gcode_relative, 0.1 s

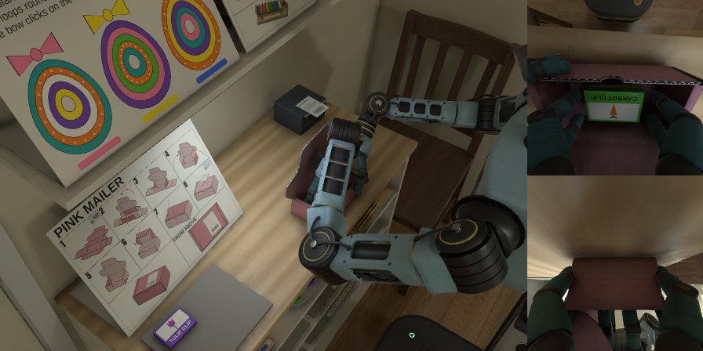R 460 -68 37, -3 82 -57, -100 -4 -1, 101, tips 19 -59 132, 19 58 133, -19 59 132, -19 -61 132. L 457 3 47, 13 1 -99, -5 100 0, 91, tips 19 54 131, 19 -53 131, -19 -54 131, -19 54 131. Base. Camera 46 809 1066, 41 -54 -73, -80 -60 -1

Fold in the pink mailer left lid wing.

T1 G91 G1 X0.0 Y0.0 Z0.0 A0.0 B0.0 C0.0 S86.8
T2 G91 G1 X-1.6 Y1.2 Z12.3 A0.0 B-1.0 C0.0 S88.9
T2 M100 (thumb) 0.0 -2.0 0.0
T2 M100 (index) 0.0 2.2 0.0
T2 M100 (middle) 0.0 2.2 0.0
T2 M100 (ring) 0.0 -2.7 0.1
